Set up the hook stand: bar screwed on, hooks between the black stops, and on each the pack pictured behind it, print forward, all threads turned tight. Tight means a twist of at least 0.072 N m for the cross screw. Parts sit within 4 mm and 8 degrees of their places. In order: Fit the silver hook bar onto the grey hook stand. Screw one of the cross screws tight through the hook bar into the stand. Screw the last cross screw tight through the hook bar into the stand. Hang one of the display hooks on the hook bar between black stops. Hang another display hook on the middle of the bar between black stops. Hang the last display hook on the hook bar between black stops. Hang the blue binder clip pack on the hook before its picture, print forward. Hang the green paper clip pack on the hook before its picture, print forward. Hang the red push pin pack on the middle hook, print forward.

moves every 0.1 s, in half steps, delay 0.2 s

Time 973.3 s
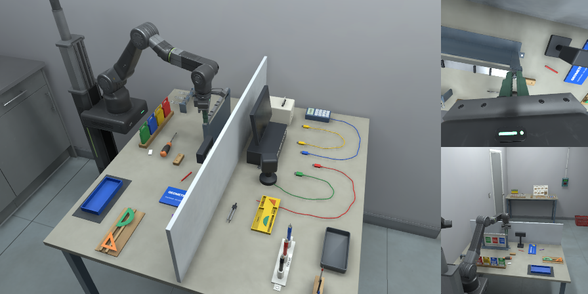C540 R473740586500600500475500403008e406660647

hold
R498498500498500500500
R498498502
R498498504500474500500
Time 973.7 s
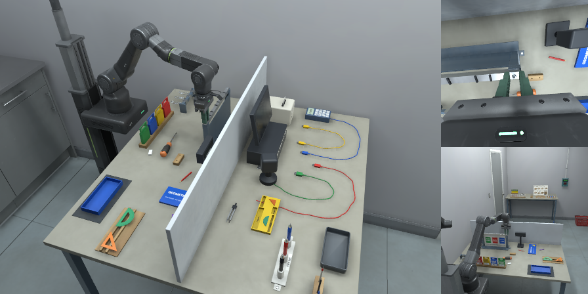C540 R473740586500600500466500406015e406660647

R498498502500430500500
R498498502500402500500
R498498502500392500500
R498498502500390500500
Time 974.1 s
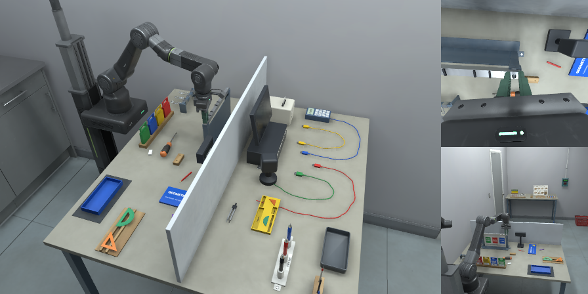C540 R473740586500600500499500400015e406660647

R498498502500390500500
R500498502500390500500
R500498502502390500500
R498498502502392500500
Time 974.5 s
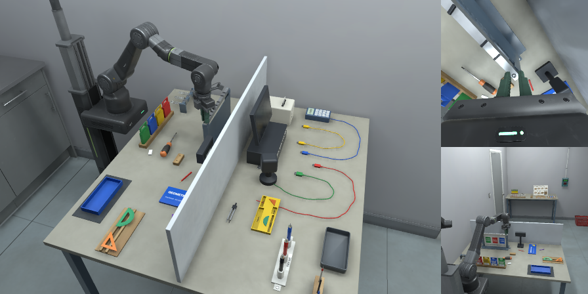C540 R473740586500600500574500432015e406660647

R498498500500392500500
R498498502500390498500
R498500502500390500500
R498498502500390500500
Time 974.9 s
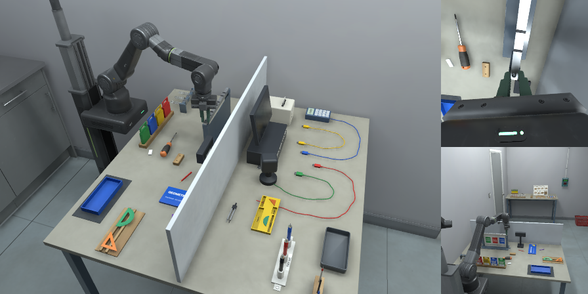C540 R473740586500600500600500509015e406660647

R500498502500390500500
R498498502500392500500
R498498502500392500500
R498498502500390500500
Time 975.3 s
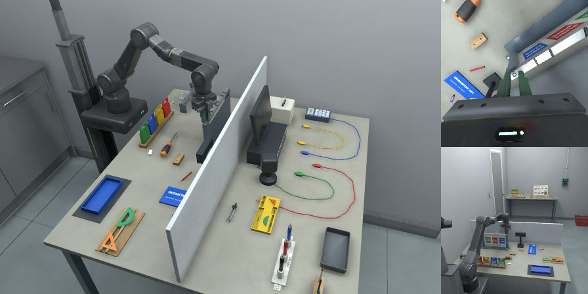C540 R473740586500600500560500580015e406660647

R498498502500390500500
R498498502500390498500
R498498502500390498500
R498498502500392500500
